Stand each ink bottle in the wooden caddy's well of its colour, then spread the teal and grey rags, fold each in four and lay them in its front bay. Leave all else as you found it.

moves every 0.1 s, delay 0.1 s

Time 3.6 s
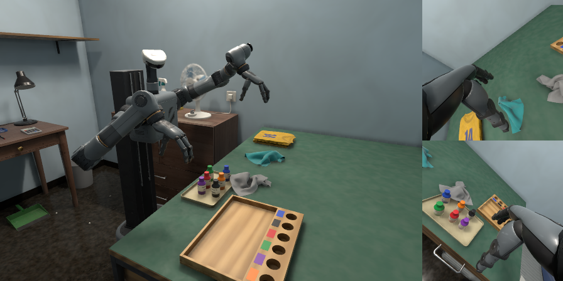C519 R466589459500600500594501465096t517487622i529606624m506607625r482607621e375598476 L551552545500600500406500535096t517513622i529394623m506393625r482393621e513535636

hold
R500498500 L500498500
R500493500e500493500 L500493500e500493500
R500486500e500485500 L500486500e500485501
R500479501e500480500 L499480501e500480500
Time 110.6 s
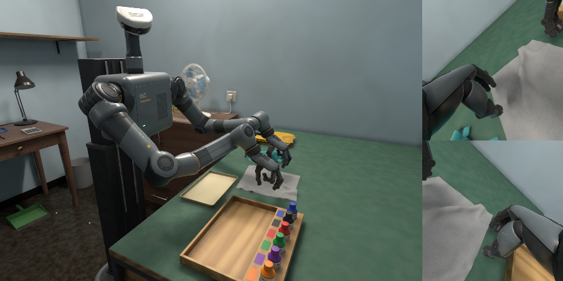C519 R556625470499600500592500460045t517516624i526578625m506577625r487540566e461586426 L577625517500600500412500548046t517484624i526422625m506422625r487460566e485594582

R504519507501499499500 L498519500
R502515502 L499514500
R500510500 L500510500
R500505500 L500505500
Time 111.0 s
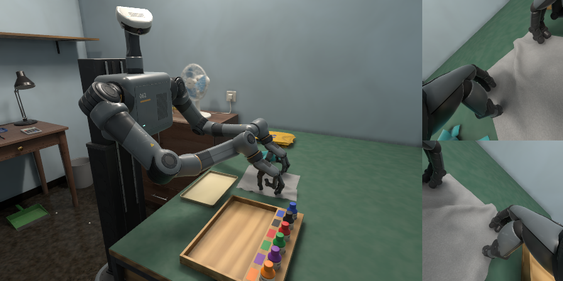C519 R558633473500600500592500462045t517516624i526578625m506577625r487540566e461587428 L577632517500600500413500549046t517485624i526422625m506423624r487460566e484595581

R500503500
Lt501499499
hold
Rt500502500i500497500m500497500 Lt500498500i500503500m500502500
Rt500504500i500495500m500495500 Lt500495500i500505500m500505500
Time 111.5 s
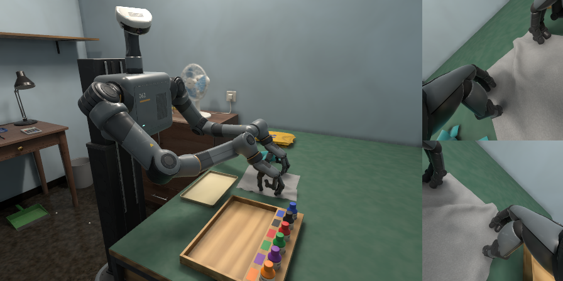C519 R557633473500600500592500462045t516516624i526578625m506578625r487540566e461587429 L576633517500600500413500549045t517484623i526422625m506423624r487460566e484595581

Rm500495500
Rt501505500i500495500m500495500 Li500505500m500505500
Rt501505500i500495500m500495500 Lt500496500i500505500m500505500
Rt501506500i500495500m500495500 Lt500496500i499505500
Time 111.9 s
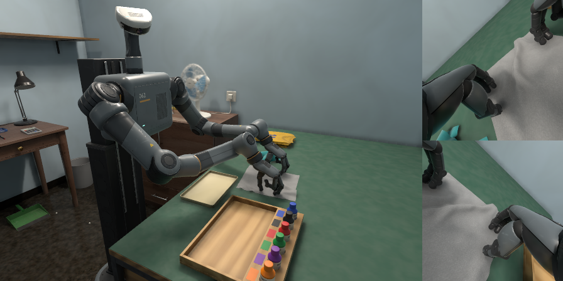C519 R557633473500600501592500462038t516517624i526572625m506573625r487540566e461587429 L577633517501600500413501549038t517481623i526425625m506428624r487460566e484595581

Rt501506500i500495500m500495500 Lt500496500i499506500m500505500
Rt501507500i500495500m500494500 Lt500495500i499506500m500505500
Rt501502500i500495500m500494500 Lt500495500i499507499m500505500
Ri500495500m500494500 Lt500496500i500503499m500505500
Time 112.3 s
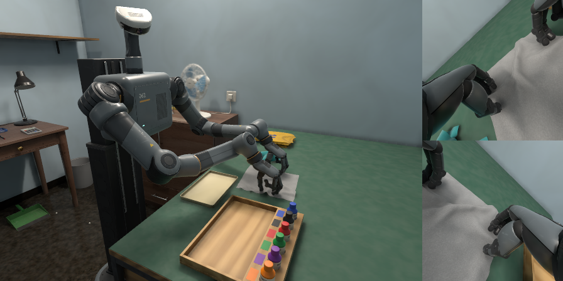C519 R557633473500600501592500462030t516519624i525565625m506566625r487540566e461587429 L577632517501600500413501549029t517477624i526428625m506434624r487460566e484595581

Ri500495500m500494500 Lt500495500m500505500
Ri499495500m500494500 Lm500505500
Ri499494500m500494500 Lt500495500m500505500
Ri499494500m500494500 Lt500494500m500505500
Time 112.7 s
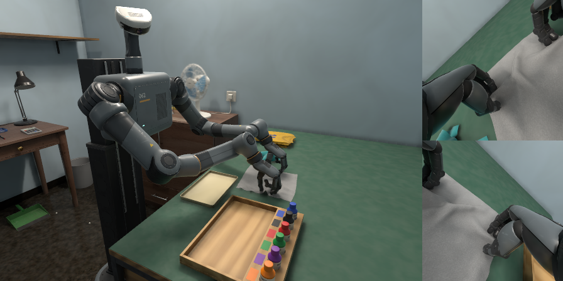C519 R557633473500600501592500462024t516519624i525559625m506559625r487540566e461587429 L576632517500600500413500549022t516474624i526431624m506440625r487460566e484595581

Ri499494500m500494500 Lt500493499i500499500m500505500
Ri499494499m500494499 Lt500492499m500505500
Ri499494499m500494499 Lt500492499m500505500
Ri500495499m500494499 Lm500505500
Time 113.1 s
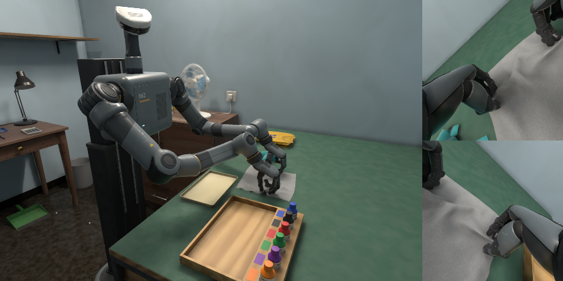C519 R557633473500600501592500462017t516519624i524552625m506553625r487540566e461587429 L576632517500600500413500549016t516470624i526430624m506445625r487460566e484595581

Rt501508499i500499500m500499500 Lt501494500m500505500
Rt501515498i500497499m500498499r500500499 Lt501494500m500505500
Rt502523496i500494498m500495497r500500497 Lt500495500m500500499
Rt502523494i499492497m500493496 Lt500493499m500499499
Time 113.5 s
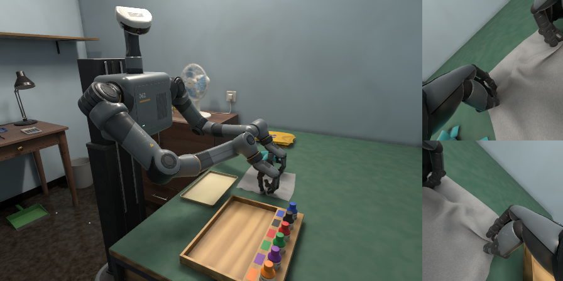C519 R557633473500600501592500462006t517526623i524548624m506549624r487540566e461587429 L577632517501600500413501549009t517465624i526430624m506449625r487460566e484595581

Rt502517495i499493497m500493497r500500497 Lt500493499
Rt502516495i499492496m500493497r500500497 Lt500493499
Ri499491496r500500497 Lt500493499
Rr500500497 Lt500492499
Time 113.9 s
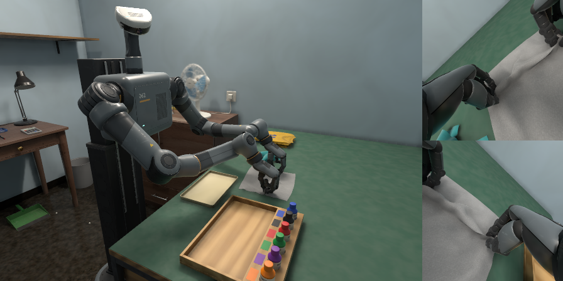C519 R557633473500600501592500462000t516533622i524548624m506546623r487540562e461587429 L576632517500600500413500549007t516462625i526430624m506447625r487460566e484595581

Rr500500497 Li500499500
Rt502516495m500493496 Lt501489496i500503499m500504498
Rr500501498 Lt502482494i499507499m500508497r500500497
Lt503478491i499510498m500510495
